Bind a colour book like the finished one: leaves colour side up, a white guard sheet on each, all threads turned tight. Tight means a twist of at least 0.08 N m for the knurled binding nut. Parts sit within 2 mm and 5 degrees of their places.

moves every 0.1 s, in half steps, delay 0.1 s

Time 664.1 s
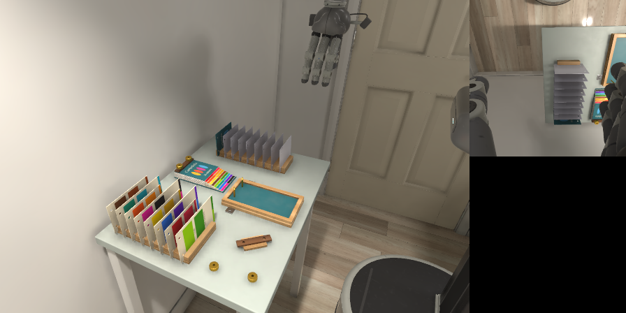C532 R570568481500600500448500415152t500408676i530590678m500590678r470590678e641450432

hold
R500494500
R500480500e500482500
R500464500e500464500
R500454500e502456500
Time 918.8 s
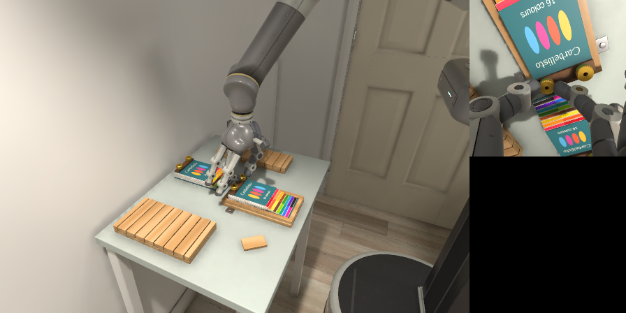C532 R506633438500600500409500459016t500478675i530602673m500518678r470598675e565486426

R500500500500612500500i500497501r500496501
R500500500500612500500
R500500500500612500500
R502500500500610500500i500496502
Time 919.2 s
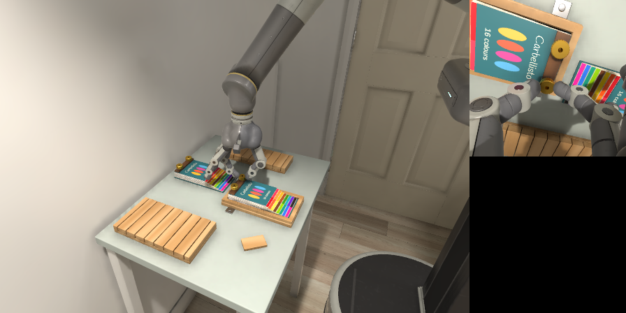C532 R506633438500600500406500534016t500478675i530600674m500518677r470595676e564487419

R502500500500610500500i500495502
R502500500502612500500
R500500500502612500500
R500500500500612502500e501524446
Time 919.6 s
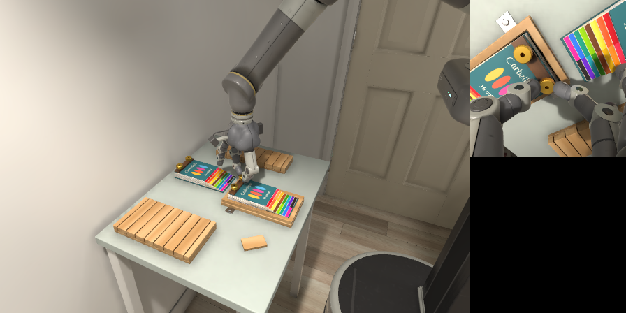C532 R506633438501600500475500597016t500478675i530595676m500518678r470594676e564491406

R502500500500612502500
R502500500502612500500
R500502500500612500500
R500500500500612500500
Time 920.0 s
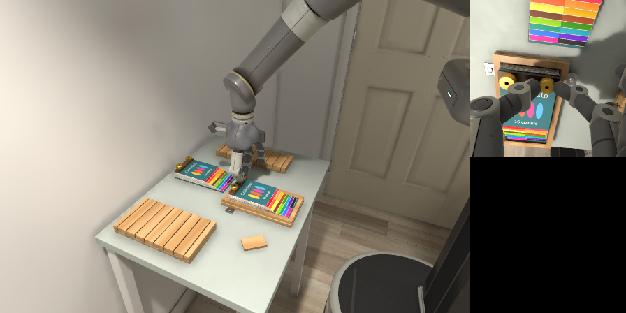C532 R506633438500600500558500582016t500479675i530594676m500518678r470594676e565497395

R502500500500612500500
R500502500502610500500
R500500500502608500500
R500500500500608500500
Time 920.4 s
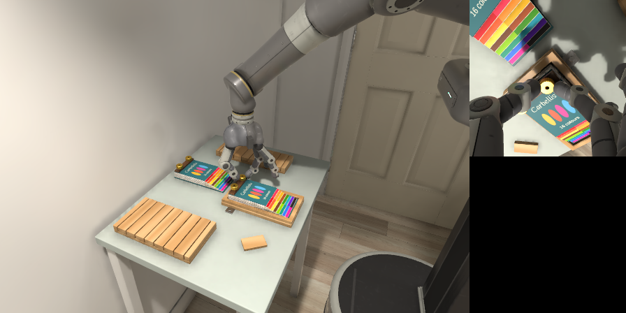C532 R506633438500600500599500510016t500479675i530594676m500518678r470594676e566505386

R500500500500608500500
R500500500500606500500
R500500498500604500500e507540469
R500500500500598500500
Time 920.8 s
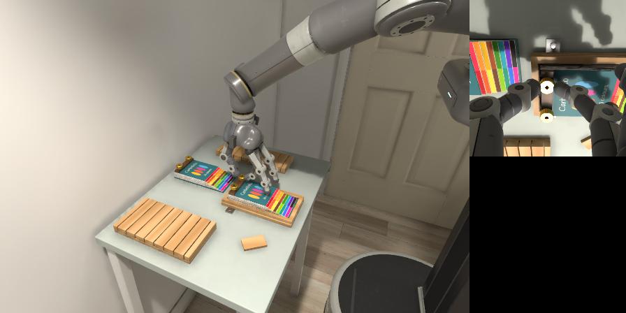C532 R506633438500600500575500434016t500479675i530594676m500518678r470594676e567513379

R500502500500562500500
R500500500500522500500
hold
hold
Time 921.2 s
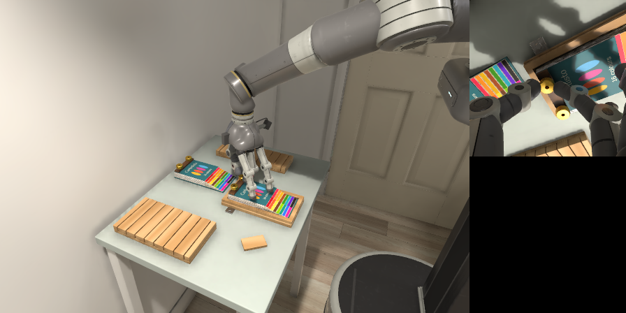C532 R506633438500600500554500416016t500479675i530594676m500518678r470594676e567516377

R500496500m500490497
R500494500500492500500t500502499m500496499
R500494500500456500500t500499500m500501500
R502496502500418500500t500497500m500502500
R502498502500398500500t500496500m500503500
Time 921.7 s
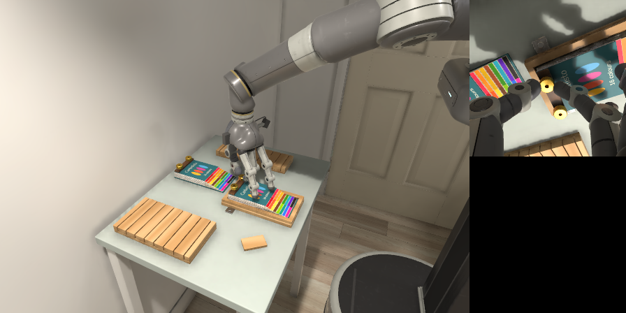C532 R506632438500600500572500431016t500479675i530594676m500518678r470594676e567511380

R500500502500394500500t500498500m500503500
R500500502500394500500t500499500i500511494m500503500r500511495e496466526
R500500502500394500500t500499500i500517491r500520489
R500500500500390500500i500517491m500502500r500517490
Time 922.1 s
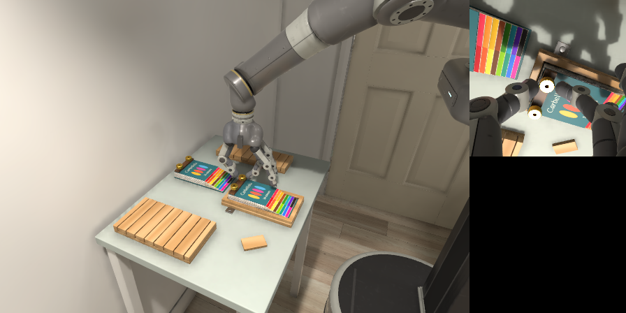C532 R506632438500600500600500505022t500476675i530599674m500521678r470600674e566504386

R500498500500388500500i500516490r500516489
R500498502500388500500i500514489r500511492
R500500502500390500500i500511491r500508494
R500500500500388498500r500506495
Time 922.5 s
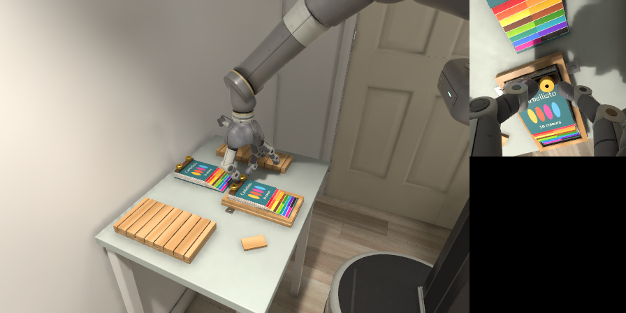C532 R506632438500600500561500579024t500475675i530619661m500523678r470619661e565496396

R500498500500388498500r500505496
R498498500500388500500e498478542
R500500500498388500500i500501499
R500500500498388500500
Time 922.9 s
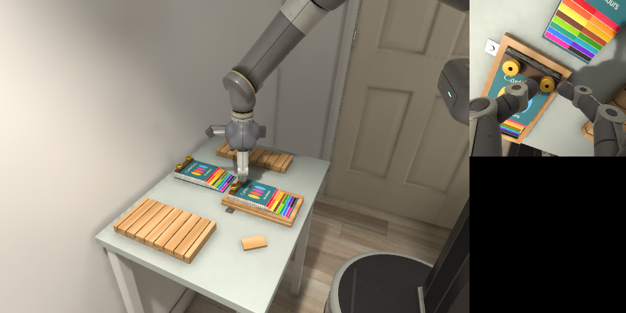C532 R506632438500600500479500598024t500475675i530624658m500523678r470625657e564490406

R500500500500390500500
R500500500500390500500
R500500500500388498500
R500498500500388500500
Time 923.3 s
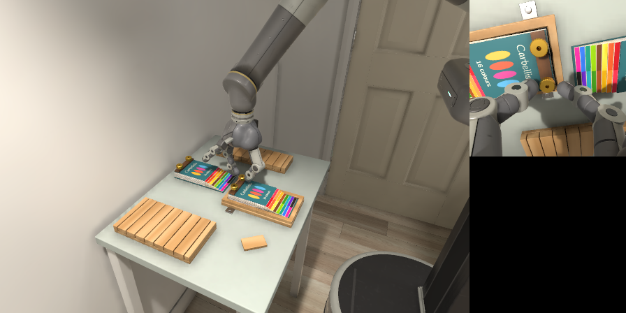C532 R506632438500600500412500548024t500475675i530625657m500523678r470625656e565487417

R500498500500388500500
R502500500500388500500
R500500498500390498500e504498540
R500500500500390498500
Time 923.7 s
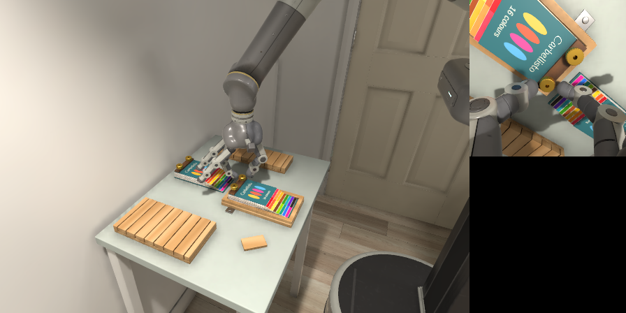C532 R506632438500600500407500463024t500475675i530625657m500523678r470625656e566485427

R502500500500388500500
R502500500498388500500
R500500500500388500500
R500500500500390500500e503504536
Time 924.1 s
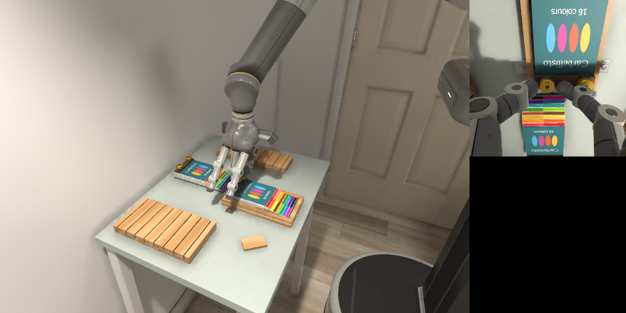C532 R506632438500600500468500405024t500475675i530625657m500523678r470625656e567485437

R502500500500390498500
R502500500500388500500
R502500502500388500500
R502500500500388500500
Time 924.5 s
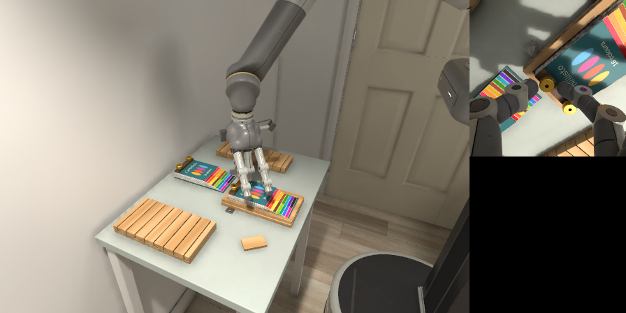C532 R506632438500600500552500414024t500475675i530625657m500523678r470625656e568486446

R500500500500390500500
R498500502500420500500
R500500502500466500500
hold
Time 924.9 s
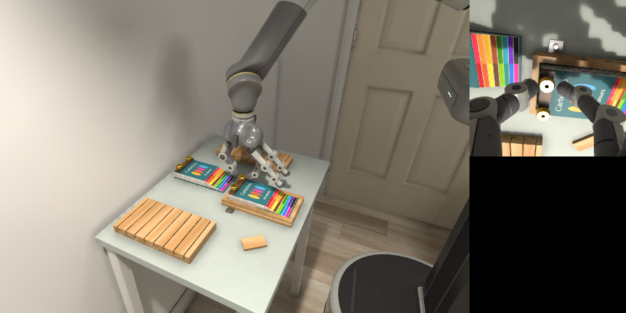C532 R506632438500600501594500467024t500475675i530625657m500523678r470625656e569488452

R500500498500500500500
hold
hold
R500502500t500504500m500496500
R500506500
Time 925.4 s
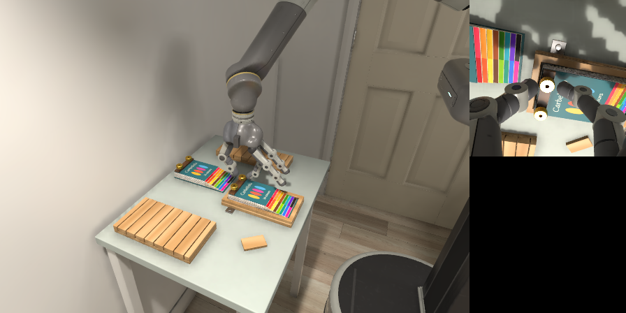C532 R506632438500600501595500468024t500475675i530625657m500523678r470625656e569488452

R500506500500502500500m500496500
Rt500501500m500496500
R502502500500530500500t500501500i500499501m500496499r500498502
R502502500498576500500t500505498i500494505m500491496r500493506
